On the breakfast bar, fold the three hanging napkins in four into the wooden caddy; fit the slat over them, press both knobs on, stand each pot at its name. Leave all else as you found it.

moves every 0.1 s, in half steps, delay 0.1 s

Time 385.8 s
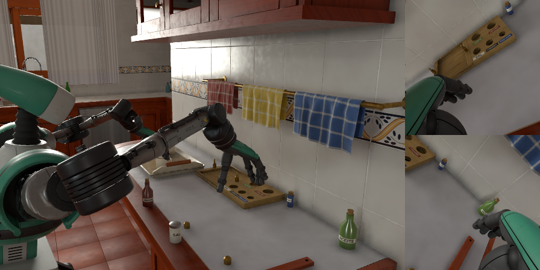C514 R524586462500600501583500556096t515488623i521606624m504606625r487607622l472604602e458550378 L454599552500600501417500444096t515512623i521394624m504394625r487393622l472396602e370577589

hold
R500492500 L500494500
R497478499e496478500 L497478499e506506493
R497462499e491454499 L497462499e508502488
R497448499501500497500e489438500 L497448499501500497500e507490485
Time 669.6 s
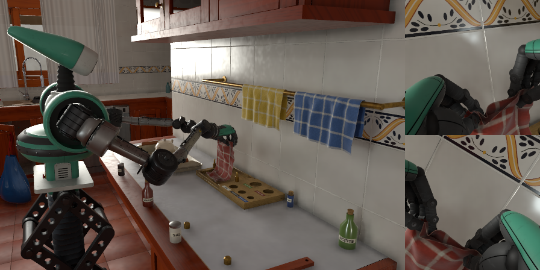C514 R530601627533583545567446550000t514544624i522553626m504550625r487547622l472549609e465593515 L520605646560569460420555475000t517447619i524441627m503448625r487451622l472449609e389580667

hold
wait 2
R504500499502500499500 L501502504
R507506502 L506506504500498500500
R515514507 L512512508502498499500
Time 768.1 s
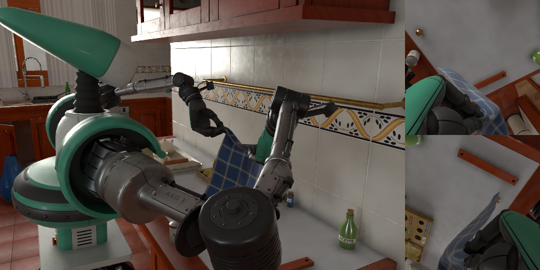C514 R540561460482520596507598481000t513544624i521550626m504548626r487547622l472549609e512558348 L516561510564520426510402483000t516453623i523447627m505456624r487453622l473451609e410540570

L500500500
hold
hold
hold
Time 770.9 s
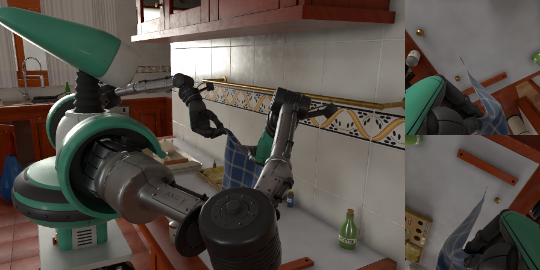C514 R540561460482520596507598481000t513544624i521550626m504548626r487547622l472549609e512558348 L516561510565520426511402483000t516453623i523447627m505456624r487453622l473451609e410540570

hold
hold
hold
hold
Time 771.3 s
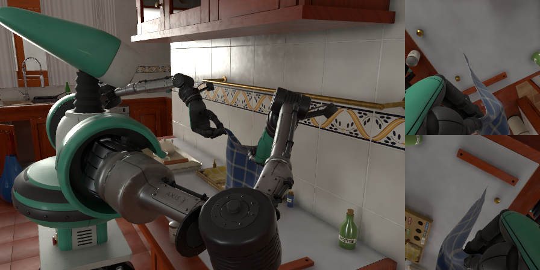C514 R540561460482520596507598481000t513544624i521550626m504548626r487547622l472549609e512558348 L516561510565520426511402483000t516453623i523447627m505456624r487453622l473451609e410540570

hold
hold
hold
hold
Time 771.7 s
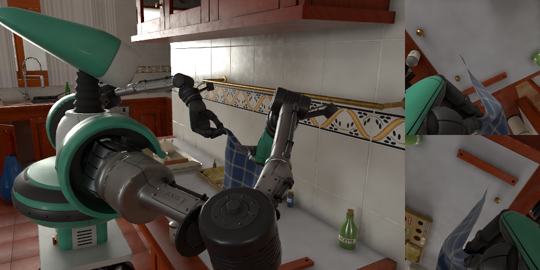C514 R540561460482520596507598481000t513544624i521550626m504548626r487547622l472549609e512558348 L516561510565520426511402483000t516453623i523447627m505456624r487453622l473451609e410540570

hold
hold
B500503500
B500509500
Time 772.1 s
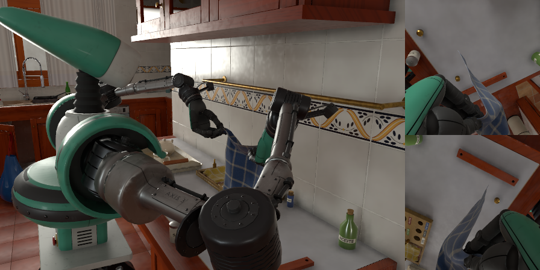C514 R540561460482520596507598481000t513544624i521550626m504548626r487547622l472549609e512558348 L516561510565520427511402483000t516453623i523447627m505456624r487453622l473451609e410540570

B500515500
B500521500
B500528500
B499534500
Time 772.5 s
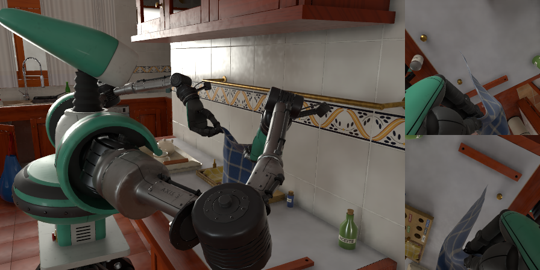C514 R537561466482520596507598481000t513544624i521550626m504548626r487547622l472549609e510558353 L513561516565520427511402483000t516453623i523447627m505456624r487453622l473451609e407540575

B499539500
B500544500
B500549499
B499552499
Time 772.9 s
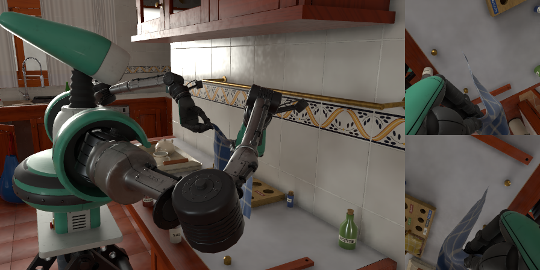C514 R529561481482520596507598481000t513544624i521550626m504548626r487547622l472549609e503558367 L505561531565520427511402483000t516453623i523447627m505456624r487453622l473451609e400540589

B499556500
B500559500
B500561500
B499561500
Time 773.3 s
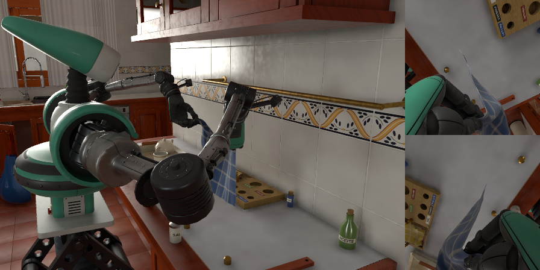C514 R519561502482520596507598481000t513544624i521550626m504548626r487547622l472549609e492558388 L495561552565520426511402483000t516453623i523447627m505456624r487453622l473451609e390540610

B499562500
B499562499
B500562499
B499560500
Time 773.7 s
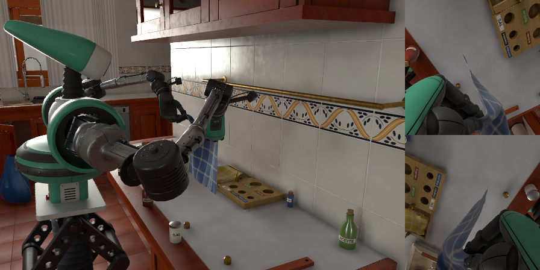C514 R507561525482520596507598481000t513544624i521550626m504548626r487547622l472549609e480558410 L483561575565520426511402483000t516453623i523447627m505455624r487453622l473451609e378540633

B499558500
B499555500
B500552499
R501500497 B500547500
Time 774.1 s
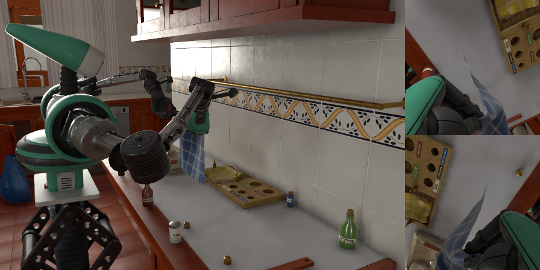C514 R496561547482520596507598481000t513544624i521550626m504548626r487547622l472549609e469558432 L472561597565520426511402483000t516453623i523447627m505455624r487453622l473451609e367540654

B500543500
B500538500
B500532499
B499526500
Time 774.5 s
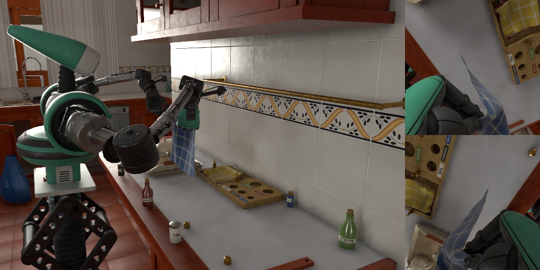C514 R488561562483520596507598481000t513544624i521550626m504548626r487547622l472549609e461559449 L464561613564520426511402483000t516453623i523447627m505455624r487453622l473451609e359540671

B499520500
B500514500
B500507500
hold
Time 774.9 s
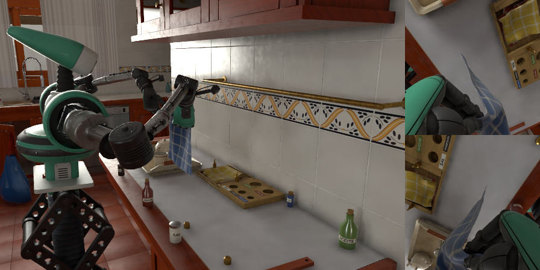C514 R484561569483520596507598481000t513544624i521550626m504548626r487547622l472549609e456558456 L460561619564520426511402483000t516453623i523447627m505455624r487453622l473451609e355540679

hold
hold
hold
hold
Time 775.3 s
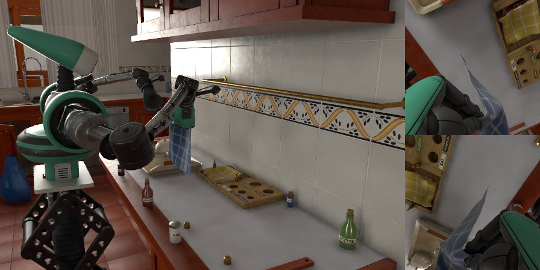C514 R485561568482520596507598481000t513544624i521550626m504548626r487547622l472549609e456558457 L461561619564520426511402483000t516453623i523447627m505455624r487453622l473451609e355540679

hold
hold
hold
hold
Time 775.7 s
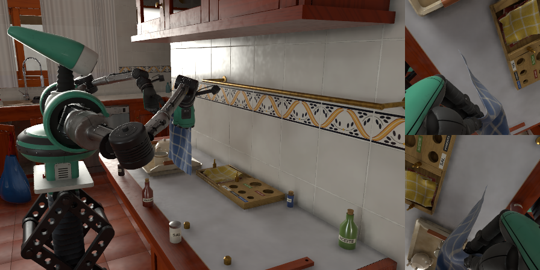C514 R485561569483520596507598481000t513544624i521550626m504548626r487547622l472549609e456558457 L461561619564520426511402483000t516453623i523447627m505455624r487453622l473451609e355540679

hold
hold
hold
hold
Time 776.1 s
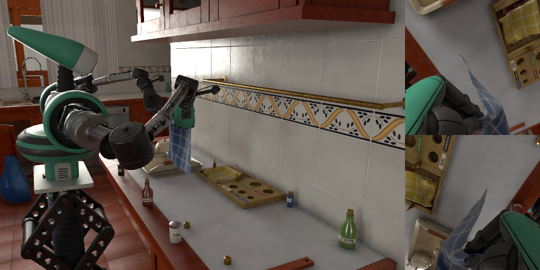C514 R485561569482520596507598481000t513544624i521550626m504548626r487547622l472549609e456558457 L461561619564520426511402483000t516453623i523447627m505455624r487453622l473451609e355540679

hold
hold
hold
hold
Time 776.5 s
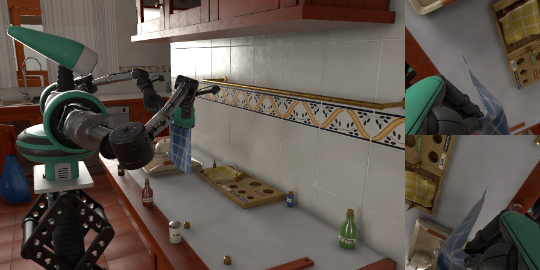C514 R485561569482520596507598481000t513544624i521550626m504548626r487547622l472549609e456558457 L461561619564520426511402483000t516453623i523447627m505455624r487453622l473451609e355540679

hold
hold
R499504496 L499504496
R497510491498500501500 L495510491501500502500
R494520483497500503500 L492520484500498504500
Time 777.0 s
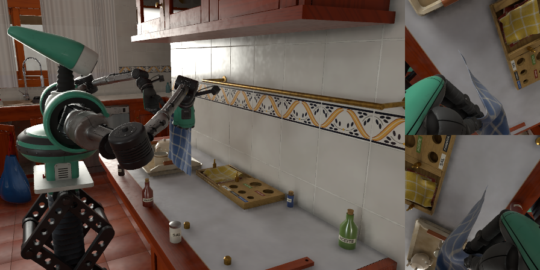C514 R485562568483520596507598481000t513544624i521550626m504548626r487547622l472549609e456558456 L460562618564520426511402483000t516453623i523447627m505455624r487453622l473451609e355540679

R490530478496500506500 L490530478498498507500
R492534478496502506500 L489536476498498507500
R492536479496502506500 L490536480498498507500
R493536481494500507500 L491536482498498507500
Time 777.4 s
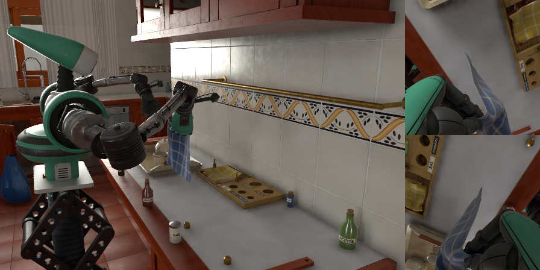C514 R483568564483522596504598478000t513544624i521550626m504548626r487547622l472549609e452557453 L458568614564522427515403484000t516453623i523447627m505455624r487453622l473451609e355541679

R494538483494500507500 L491538486499498509500
R495538487494500507500 L493538488499500509500
R495538491494500507500 L495536491499500509500
R495538493492500507500 L495538493497500510500
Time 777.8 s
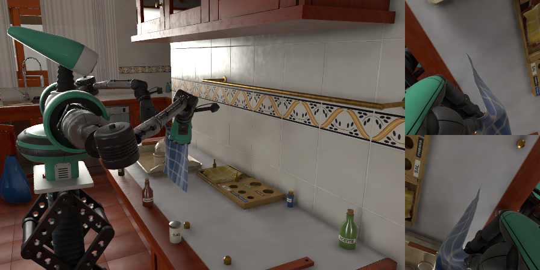C514 R482576561482525595499597475000t513544624i521550626m504548626r487547622l472549609e449556450 L457576611564525427521403485000t516453623i523447627m505455624r487453622l473451609e356542680

R496540495492500507500 L497540497497500510500
R497542499495500508500 L497542499497500510500
R498542501495500508500 L498542501497500510500e510500498
R498540501493500509500 L500540500498500511500e513498500
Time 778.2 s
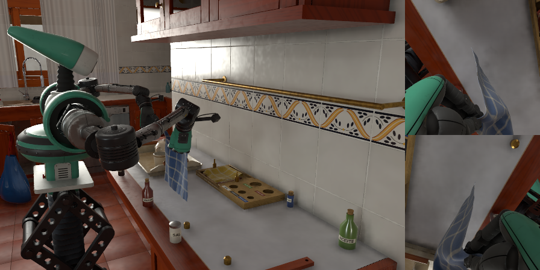C514 R481585560480528594494595470000t513544624i521550626m504548626r487547622l472549609e449558450 L456585610562528427528405487000t516453623i523446627m505455624r487453622l473451609e358544680

R502536499493500509500 L503534501498498511500
R510530505493502509500 L510528505498498511500
R519528510491502510500 L521528509496498512500
R530524517491504510500 L531524514496496512500
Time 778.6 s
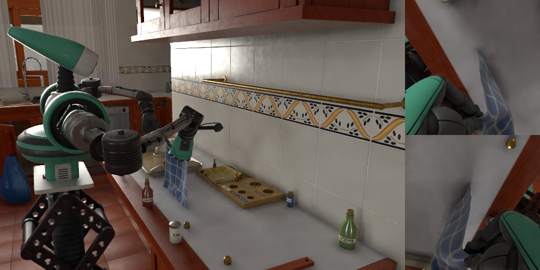C514 R482593561478531593487593466000t513544624i521550626m504548626r487547622l472549609e451561452 L457592611560532427535407489000t516453623i523446627m505456624r487453622l473451609e362544680

R537522520493504509500 L539522518498496511500
R537522518493504509500e528520534 L539520518498496511500
R534520517493502509500e529512538 L535520515496498512500
R534518517493500509500e527514539 L532518516495500510500
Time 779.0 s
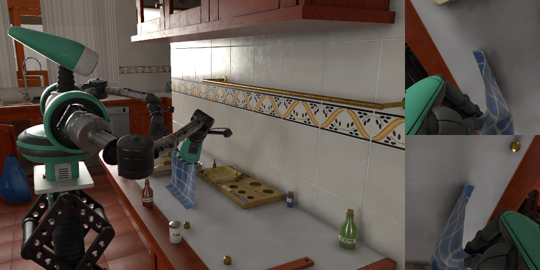C514 R489597564478535591480590461000t513544624i521550626m504548626r487547622l472549609e457566459 L465597615559535427543410492000t516453623i523446627m505455624r487453622l473451609e369545678

R532520516493500511500 L532520516495500510500
R532520516493500511500 L534518517495500510500
R534522517493500509500 L533520515496500512500
R534522517493500509500 L533522515496500512500
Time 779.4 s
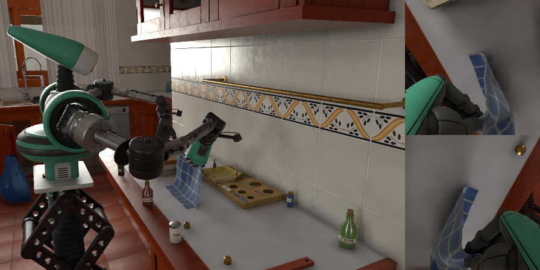C514 R496602568475537589474586456000t513544624i521550626m504548626r487547622l472549609e463570468 L472602618556537426550414495000t516453623i523446627m505456624r487453622l473451609e377546676

R532522516493502509500 L531522514495500510500
R526524514493502509500 L529524515498498511500
R526526514493502509500 L528524513498498511500
R526526514491502510500 L528528511499498513500
